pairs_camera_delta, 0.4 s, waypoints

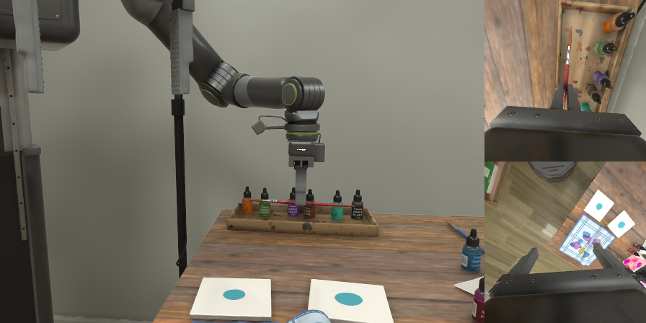R -108 -69 326, 0 99 16, 83 -9 55, 110. L 119 75 782, 0 99 15, 16 -15 97, 7. Camera 263, 0 -99 -15

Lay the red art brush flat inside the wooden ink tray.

R: position x=+0 y=+0 z=-1 rotation rx=+0.0 ry=+0.0 rz=-0.1 | L: position x=+1 y=+5 z=+17 rotation rx=+0.0 ry=-0.5 rz=+0.0 grip=-7
